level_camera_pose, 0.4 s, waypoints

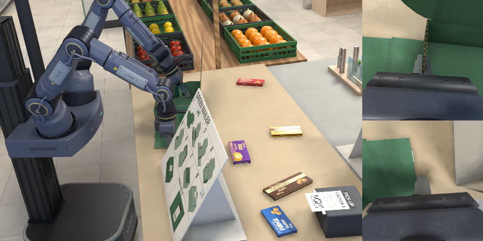R -111 847 1391, 0 100 0, -7 0 -100, 0. L -43 841 1818, 48 88 -2, -4 0 -100, 2. Base. Camera 859, -4 47 88, 100 9 0
R472712598500600500493500400000 L489710704548588498496500400002 B500500500

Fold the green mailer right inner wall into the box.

R473712601501600501493501400005 L490713705550587498496500400000
